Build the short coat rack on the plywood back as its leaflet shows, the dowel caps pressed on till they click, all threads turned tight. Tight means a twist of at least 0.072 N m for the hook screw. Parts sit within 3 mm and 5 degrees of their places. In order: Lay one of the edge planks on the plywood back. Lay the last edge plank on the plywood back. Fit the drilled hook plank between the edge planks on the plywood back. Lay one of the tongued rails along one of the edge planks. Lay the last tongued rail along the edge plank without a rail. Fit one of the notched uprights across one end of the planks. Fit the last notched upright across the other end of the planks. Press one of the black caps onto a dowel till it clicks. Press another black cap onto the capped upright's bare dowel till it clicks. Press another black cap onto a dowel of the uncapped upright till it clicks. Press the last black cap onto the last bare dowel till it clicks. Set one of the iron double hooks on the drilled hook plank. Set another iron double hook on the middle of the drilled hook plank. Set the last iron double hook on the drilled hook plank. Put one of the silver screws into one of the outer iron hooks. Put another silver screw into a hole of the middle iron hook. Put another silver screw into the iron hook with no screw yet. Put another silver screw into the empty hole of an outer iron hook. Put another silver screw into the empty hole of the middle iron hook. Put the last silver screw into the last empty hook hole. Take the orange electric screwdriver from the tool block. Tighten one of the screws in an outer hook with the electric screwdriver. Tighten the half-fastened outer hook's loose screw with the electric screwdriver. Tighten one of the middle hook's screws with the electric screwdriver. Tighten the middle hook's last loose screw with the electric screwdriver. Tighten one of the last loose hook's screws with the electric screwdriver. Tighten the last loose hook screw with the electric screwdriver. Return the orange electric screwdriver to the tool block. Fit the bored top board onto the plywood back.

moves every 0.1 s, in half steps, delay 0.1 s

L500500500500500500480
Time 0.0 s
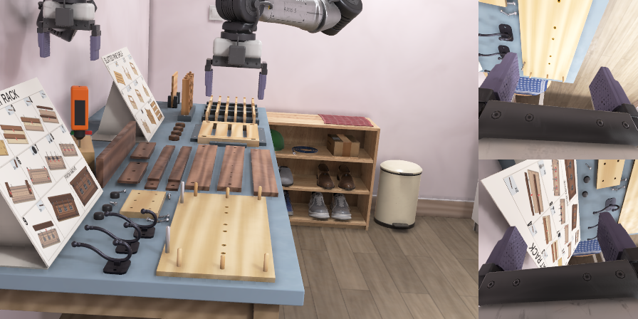C514 R414537579500600500600500499094e390519652 L503549559500600500600500500094e558502620

R506504508497500500500e492500509 L500500516
R516510521494500500500e482500521 L503502539
R529520543492500501500e466500537 L506506573
R542530562487500500500e468506557 L509508601
R552536575483500499500e488516576 L510510618
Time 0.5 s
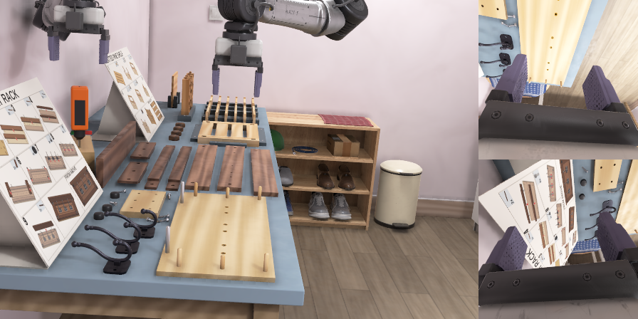C514 R419540586499600494600501499094e385519656 L504550571500600500600500500074e563505625

R499500502500500500500 L499500502
hold
hold
hold
hold
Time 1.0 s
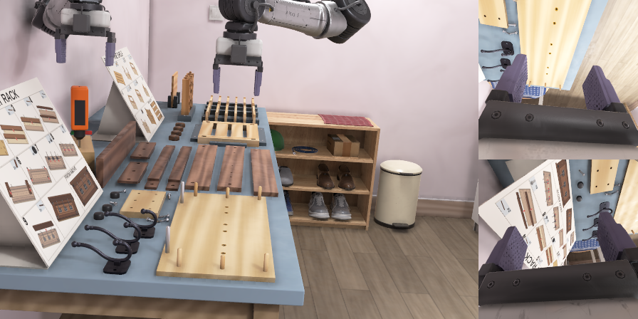C514 R421541588500600493600500500094e384519660 L504550575500600500600500500074e565507628

R504500498 L501498498
R521504510500506500500 L507500514
R539508522497514500500 L513502534
R566514537494524500500 L522502558
R586518546493532502500 L528500576
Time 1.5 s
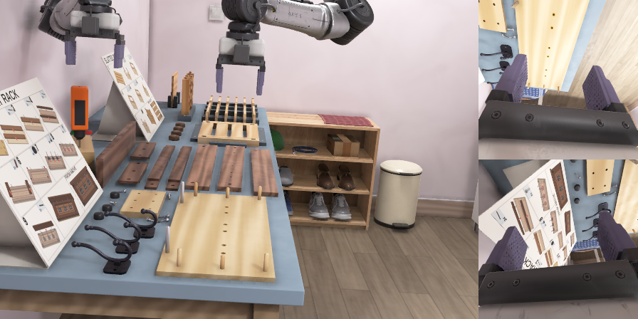C514 R427542591499600491600500492094e387521661 L506550580500600500600500500074e568508631

R600522552493536502500 L534500586500500500500
R600522555493536502500 L535500589
R597520553493536502500 L532500587
R589518549493532502500 L528500578500500500500
R570514538494524500500 L521500559
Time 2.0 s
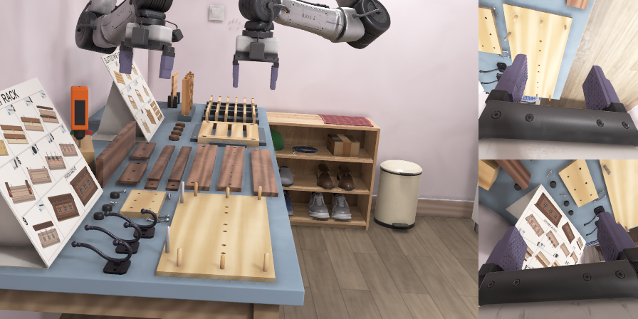C514 R453548605493599486591501459094e408529672 L515550603500600499600500500074e582511646

R546510526497518500500 L513502540e526494522
R522504511 L506502518
hold
hold
hold
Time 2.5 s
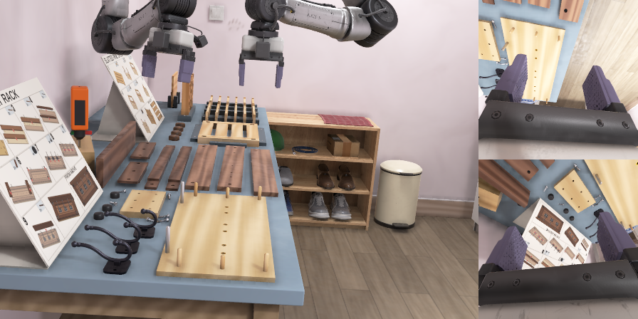C514 R462549610491598485586500450094e418531677 L517550610500600499600500500074e588510652

hold
B500500497
B501500491
B502500483
B503500476
B503500470
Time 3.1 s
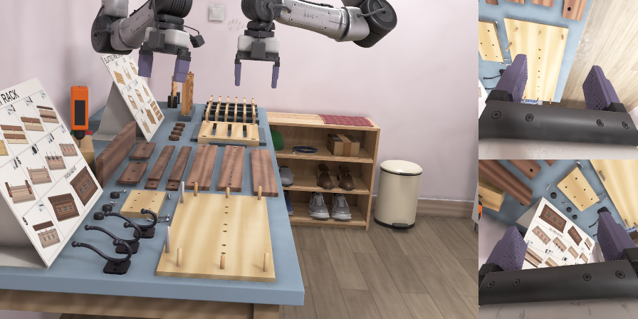C514 R459549610491599485585500447094e417531678 L514550608500600499600500496074e586510648

B504500464
B505500459
B506501453
B506501447
B507501441
